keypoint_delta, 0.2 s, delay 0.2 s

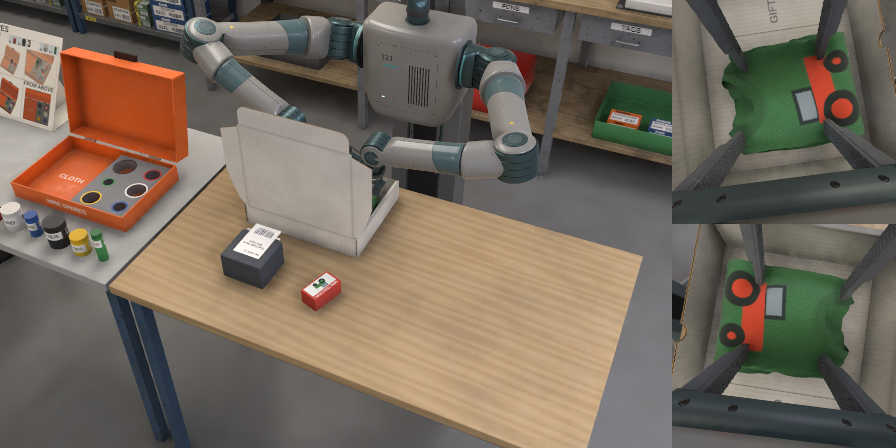R -92 1357 1635, 25 96 -9, -44 3 -90, 113. L 12 1357 1568, -22 96 15, 46 -3 89, 127. Base. Camera 2183, -2 66 75, 100 3 0

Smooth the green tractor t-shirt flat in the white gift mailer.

R495504495504498508497502494 L500503499502498505499501497 B500500500
